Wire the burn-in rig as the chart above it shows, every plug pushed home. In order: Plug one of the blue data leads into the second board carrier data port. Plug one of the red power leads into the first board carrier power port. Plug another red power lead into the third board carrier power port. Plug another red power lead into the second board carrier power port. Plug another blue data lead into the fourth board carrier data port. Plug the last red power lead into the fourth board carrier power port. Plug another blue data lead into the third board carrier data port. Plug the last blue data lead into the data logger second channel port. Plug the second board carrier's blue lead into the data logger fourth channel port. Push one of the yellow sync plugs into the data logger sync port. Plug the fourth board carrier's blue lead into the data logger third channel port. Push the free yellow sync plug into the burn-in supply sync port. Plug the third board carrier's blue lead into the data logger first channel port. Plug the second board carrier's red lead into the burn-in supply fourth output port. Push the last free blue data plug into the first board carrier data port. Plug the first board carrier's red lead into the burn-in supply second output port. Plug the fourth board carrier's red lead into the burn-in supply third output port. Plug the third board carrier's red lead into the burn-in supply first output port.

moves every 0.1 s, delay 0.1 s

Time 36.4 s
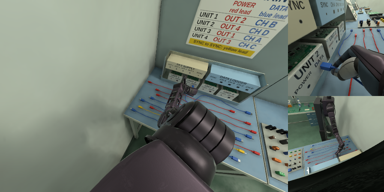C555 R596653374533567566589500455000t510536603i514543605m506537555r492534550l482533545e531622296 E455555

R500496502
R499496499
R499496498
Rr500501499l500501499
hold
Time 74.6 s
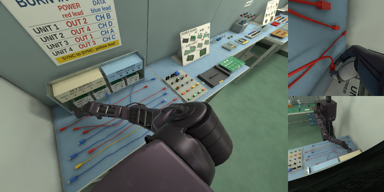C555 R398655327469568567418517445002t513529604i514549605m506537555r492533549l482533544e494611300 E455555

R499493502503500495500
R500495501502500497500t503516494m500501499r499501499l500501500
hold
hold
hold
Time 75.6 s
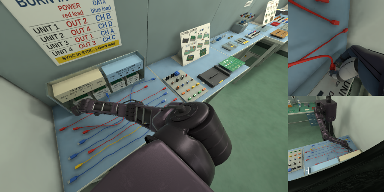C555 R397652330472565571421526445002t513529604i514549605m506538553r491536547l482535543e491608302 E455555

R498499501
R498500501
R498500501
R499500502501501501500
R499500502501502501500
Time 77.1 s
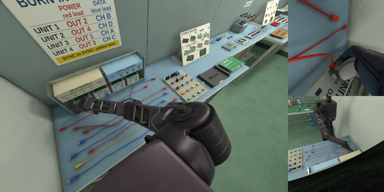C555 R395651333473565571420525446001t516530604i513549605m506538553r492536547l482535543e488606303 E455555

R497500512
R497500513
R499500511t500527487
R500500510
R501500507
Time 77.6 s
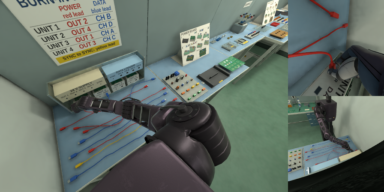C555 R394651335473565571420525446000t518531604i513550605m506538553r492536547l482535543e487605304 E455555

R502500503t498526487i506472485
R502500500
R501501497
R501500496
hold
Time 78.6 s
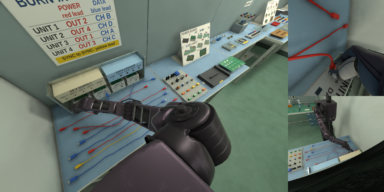C555 R395651333473564572419525447003t515529605i513551606m506538553r492536547l482535543e488606302 E455555

Rt501495500i500505500
Rt499490499i500509499m500498503r500500503l500499503
Rt499492500i500506500m500499503r500499503
Rt498495500m500499507r500498506l501498505
R501499498m499499506r500500504l500500503
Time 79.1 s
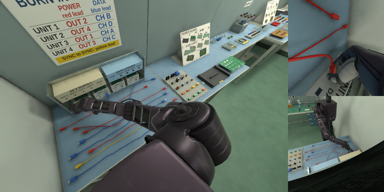C555 R395651333473564572419526447016t514520604i513559605m506537556r492535550l482534546e488606302 E455555

R503496493m499500505r500500503l500500503
R507493487m500500503r500500502l500500501
R517489481500504500500r500500502l500500501
R526487481500509501500l500500501
R532489491500514502500m500500501r500500501
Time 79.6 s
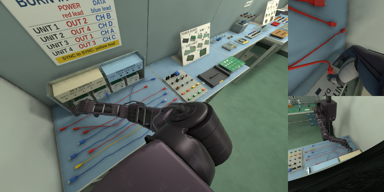C555 R402647326477564573416525451016t513520604i513559606m506536562r492535554l482534549e496612300 E455555

R533494505499517503500
R532498512499519503500r500499501
R532500513500520503500e521509498
R533499513500520503500e521507499
R534498515500519503500l501499501
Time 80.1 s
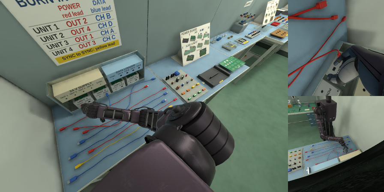C555 R418645331496565576404520479015t513520604i513559606m506536562r492534556l482534549e506617298 E455555

R536499517499519503500
R537500518500519503500e518509489
R539499521500520503500e518508488
R540499523501519503500
R542500526501519502500
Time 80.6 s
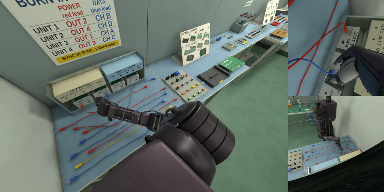C555 R441645343521566572402512517015t513520604i513559606m506536562r492534556l482533550e519622293 E455555

R544500529501519502500
R544500530501518503500
R543500530501518503500
R543501531502517502500
R543502532502517502500
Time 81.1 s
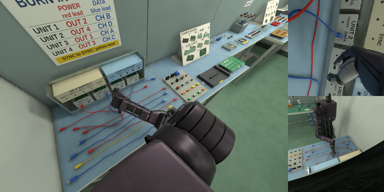C555 R463645357538567564411508546015t513520604i513559606m506536562r492534556l482533550e527622293 E455555

R543503534502517502500
R542504533502516502500
R542505534502516501500
R541506535502515501500
R539508535502514502500
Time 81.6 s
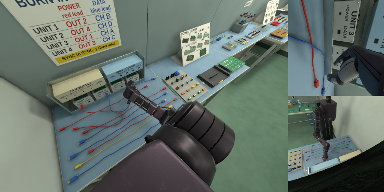C555 R489648377555567550431502572015t513520604i513559606m506536562r492534556l482533550e534620298 E455555

R537511532501513502500
R529515523501508501500
R517516513501503500500
R508511505
hold
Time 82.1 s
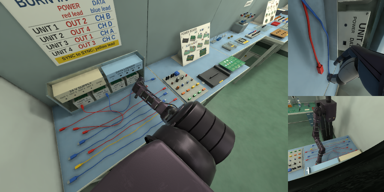C555 R502655388560567544441500580015t513520604i513559606m506536562r492534556l482533550e535618300 E455555

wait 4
R498499499
hold
hold
hold
R503507500500503500500
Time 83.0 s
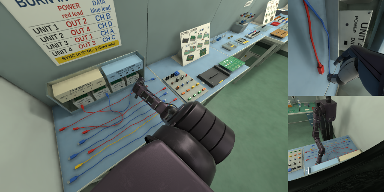C555 R502655388560567544440500580015t513520604i513559606m506536562r492534556l482533550e535618301 E455555

R506515501500505500500
R505516501501504500500
R503514500501503500500
R501511499
R499507499
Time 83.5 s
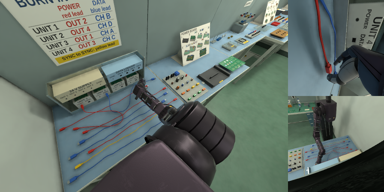C555 R505662389562567541446500584015t513520604i513559606m506536562r492534556l482533550e532619300 E455555

R499503499
hold
hold
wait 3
R501499500
hold
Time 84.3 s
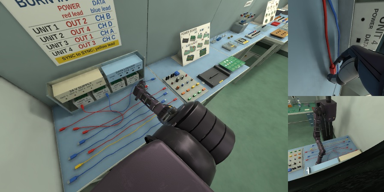C555 R505664389562567541446500584015t513520604i513559606m506536562r492534556l482533550e531619300 E455555

R500500499
hold
hold
Rt500505500i500494500
hold
Rt500505500i500494500
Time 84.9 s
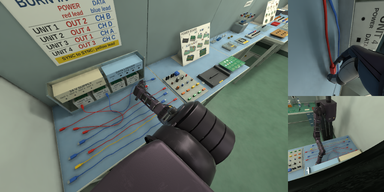C555 R505664389562567541446500584012t513521604i513557606m506536562r492534556l482533550e531619300 E455555

Rt500504500i500494500
Rt500504500i501494500
Rt500504500i501494500
Rt500505500i501493500
Rt500503499i500495498
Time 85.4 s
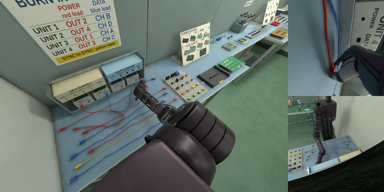C555 R505664389562567541446500584004t513526605i513550606m506536562r492534556l482533550e531619300 E455555

Rt501509497i502490496m500500498r500500498l500500498
Rt501511496i502489495m500500497
R500497499t501507498i501494498r500500497
R500493499m500500497l501500498
R500485499m500500497r500500498
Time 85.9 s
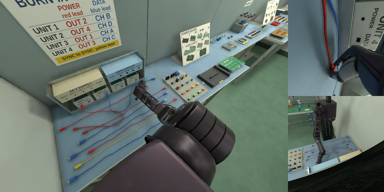C555 R505664389562567541446500584002t513527604i514548606m506536560r492533554l482533548e531619300 E455555

R499477499r500500498l500500498
R499467498500499500500e512496505
R499457497499497499500m500500498r500500498l500500498
R498459493499492498500i501492497l500501498
R496473489499486498500t501509497i502491496m500500498r500501498
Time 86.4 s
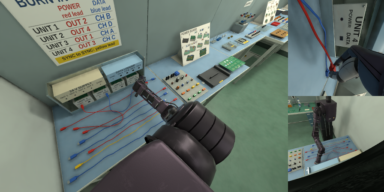C555 R505649388562567542444500583003t513527604i513549606m506536557r492533551l482533546e537617302 E455555

R495485487498483498500t501510497i502489496m500500498
R495493486498482498500t501512496i502489496r500501498l500501499
R495498486498482497500t502513495i502487495m500501498
R494500486498481497500t501509497i501492497r500501498l500501499
R494500486498481498500t501506498i501493497
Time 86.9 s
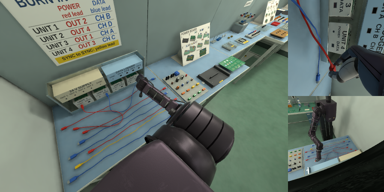C555 R502641382550566557422506562002t513528604i514548605m506537554r492534549l482534544e550614301 E455555

R495501486498482498500i501493498
R494502485498482497500m500500501r500501500
R492502485498482497500i501494498l500500501
R491502486498482498500t501506499r500500501
R490502485498482498500t501507498i501492497
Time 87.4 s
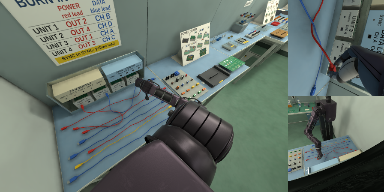C555 R498642375531566568406512532003t513527604i514549606m506537554r492536548l482535543e562607303 E455555

R489502484498482497500t501506499i501493498
R487502484498481497500
R483502483499481497500
R478502482499482497500t501508498i501492498
R473503481499482497500t501507498i500494498
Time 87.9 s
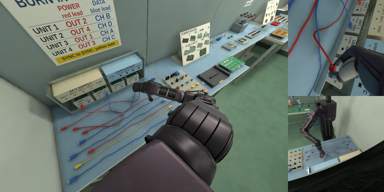C555 R491643367510567574402517498004t513527604i514548605m506538554r492535548l482535544e568599308 E455555

R469504481500481497500t501508498i500493498
R465505483500481497500t501509497i501491497r499501499l501500499
R460506486500481497500t502511497i502490496m500500499
R456507491500482497500t502512496i502488495
R453508497500483498500t502513496i502487495l500500499
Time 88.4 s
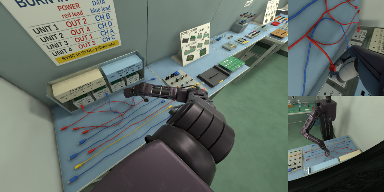C555 R470646358486567573411524462003t513527604i514548605m506538554r491536548l482535543e556598317 E455555

R457509505501486498500t502515495i502486494r500500499
R468510514501492499500m500500499
R479508517500497500500
R488505513
R494502508t502513496i502489496
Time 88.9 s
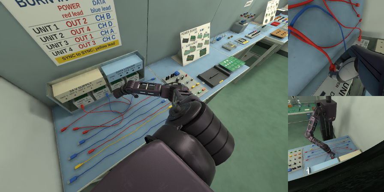C555 R453651363476567570419526448003t513527604i513548605m506538553r491536547l482535543e540599322 E455555

Rt501508498i501493498
R499500499t501506498i501495498m500500501r500500501l500500501
hold
Ri501494498m500500502
Rr500500501
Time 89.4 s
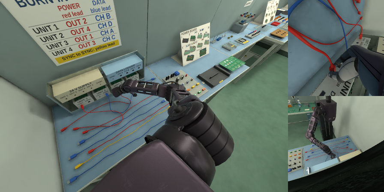C555 R452652364476567570419526448003t513527604i513548605m506538553r491536548l481535543e539599323 E455555

hold
R497499500
R495498502
R495498502
R497499502
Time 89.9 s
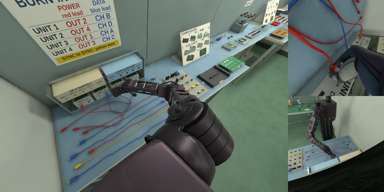C555 R451651365476567570419526448003t513527604i513549605m506538555r491536548l481535544e538599323 E455555

R498500502
R498499501
R498499501
R498500501
R498500502502499501500
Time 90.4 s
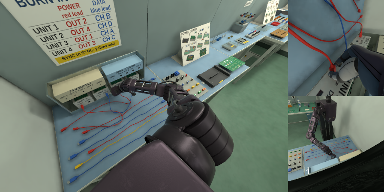C555 R450651366476567570419526448003t513527604i513549605m506538555r491536548l481535544e536599323 E455555

R499500502503499502500
R499500502502499501500t500508498i501492497
Rt500509498i502490497m500500499r500500499
R499500501t500511497i502489496
Rt500513496i502488496
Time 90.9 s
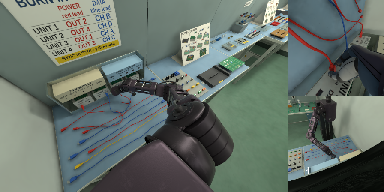C555 R449652367474565571419526447003t514527604i514548605m506538554r491536548l481535544e536599324 E455555

Rt500514495i501487495m500500499l500500499
Rt501515495i502486495
R502499496r500501499
R504499493t501514495
R504500494t500512496i501488495
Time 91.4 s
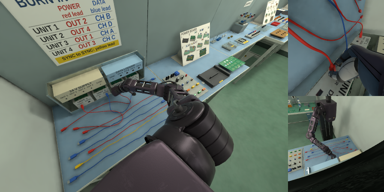C555 R450651367474565571419526447002t513528604i514548606m506538553r491536547l481535543e537599323 E455555

Rt501507498i500492497
R500499498t501506499i500494498r500499501l501500501
Rm500500501
hold
R498500499499503499500r500500501
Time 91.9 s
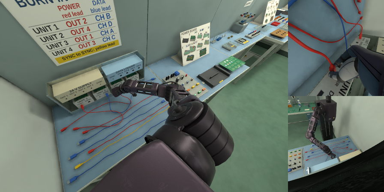C555 R451651365474565572419526447003t512527605i514549606m506538553r492536548l482535543e539599323 E455555

R496500500498505498500
R496499501498504499500
R497499501
R498499502500499500500
R498499502
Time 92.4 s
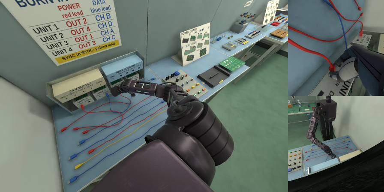C555 R450652366478567571417526450003t512527605i514549606m506538554r492536549l482535544e536600323 E455555

R499499502502497501500
R499500502503496502500t501507498i501493498m500500501
Rt501509497i501491497
Rt500511496i501490496m500500499r500500499
Rt500512496i501488496
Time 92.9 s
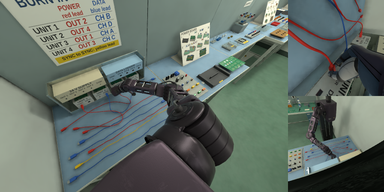C555 R449651367474565572419526447003t514527605i514549606m506538554r492536549l482535544e536599323 E455555

Rt500513495i502487495l500500499
Rt501517494i503483493
R499499502t502526488i505475487
R498499504t503527487i506473485
R497499506t503528487i506473485
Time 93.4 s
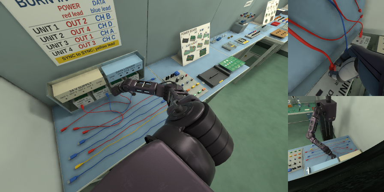C555 R449651367474565571419526447002t514528604i513548605m506538553r492536548l482535543e536599323 E455555

R497499507501500500500t502527487i506472485r500501499
R496499508
R496499510
R495499511
R494499512
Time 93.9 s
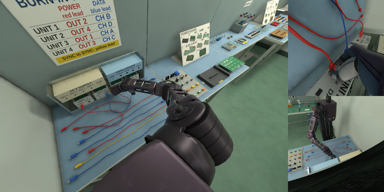C555 R448652369474565571419526447001t515529604i513548605m506538553r492537547l482535543e534599325 E455555

R495499512
R497499511
R498499508
R499499504
R499499501
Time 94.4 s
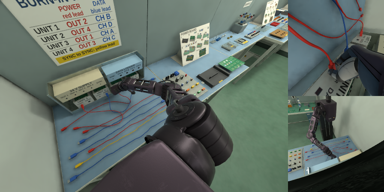C555 R448651370474565571419526447001t517530603i513549606m506538553r492537547l482535543e534599325 E455555

R499499498
R499499498
hold
hold
Rt500514495i503484494
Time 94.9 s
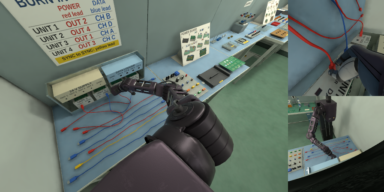C555 R449651368474565572419526447001t516530604i513549606m506538553r492537547l482535543e535599324 E455555

Rt500501500i500499500
Rt500498500i500502500
R499500499t500496500i499504500
Rt499494500i499506499m500500502r500500501l500500501
Rt497493500i499506499m500499504r500498505l501498502
Rt497496500i500503499m500499503r500499503l500498504
Rt498500501m499499506r500498505l500499503
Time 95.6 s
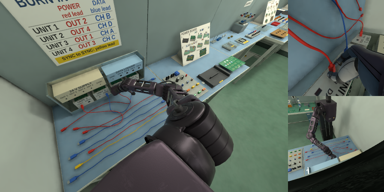C555 R448651368474564572419526447012t515522604i512556605m506537556r492535549l482534544e535599323 E455555

R504501493i500499500r500500503l500500502
R511503483l500501503
R512503482m500500502r500500502
R507501490t499500500m500500502
Rl500500501
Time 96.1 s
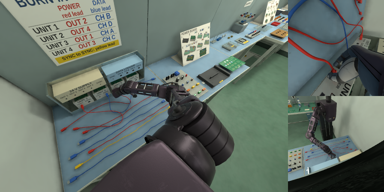C555 R452652363474564572419526447010t513523605i513556605m505536561r492535553l482534548e540600322 E455555

Rm500501501r500499502l501499501
Rl501499501
R500499499
Rt500506500i500495500
R500498499
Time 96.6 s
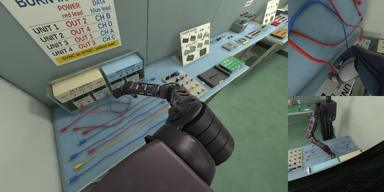C555 R452652363474564572419526447010t512524605i513555605m505537562r492534556l482533550e541600322 E455555

R500497500t500506500
Rt500506500i501495500
Rt500505500i501495500
Rt500506500i501495500
Rt500502500i500495500
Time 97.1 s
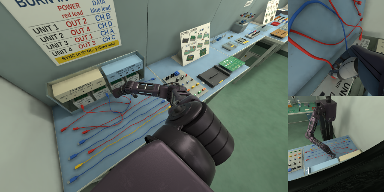C555 R452652363474564572419526447000t513531605i514548606m505537562r492534556l482533550e541600322 E455555

Rt501507497i501494498r500500499
Rt501514494i502487494m500500497r500500498l500500498
Rt502523491i504480491r500500497
Rt502522492
R499499499t502521492m500500497r500500498l501500498
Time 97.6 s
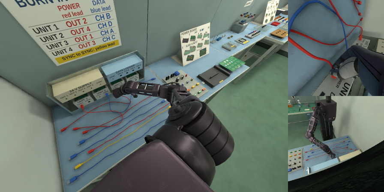C555 R452652363474565572419526447000t513533605i513547606m505537559r492534553l482533548e541600322 E455555

R497498500r500500498
R496498502m500500497r500500498l501500498
R496499505
R495499507m500500498r500500498l500500498
R494499508
